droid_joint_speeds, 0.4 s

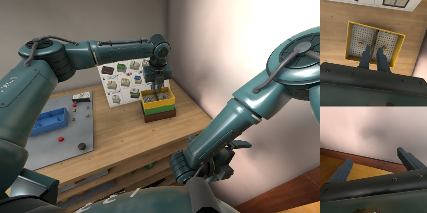R joints 109 -13 -139 118 -92 106 -101, 352 -171 93, 48 -82 -33, 38 -15 91, 110. L joints 98 29 -97 80 83 -86 83, 580 166 159, 22 13 -97, 52 -86 1, 16. Torso joints 353. Base. Camera 110 22 487, 72 19 -67, 26 -97 0

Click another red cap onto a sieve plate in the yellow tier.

[-0.01, 0.00, -0.01, -0.01, -0.01, -0.01, 0.00, 0.00, 0.12, 0.69, -0.04, 0.78, 0.07, -0.08, 0.32, 0.73, 0.004, 0.000, 0.000, 0.000]
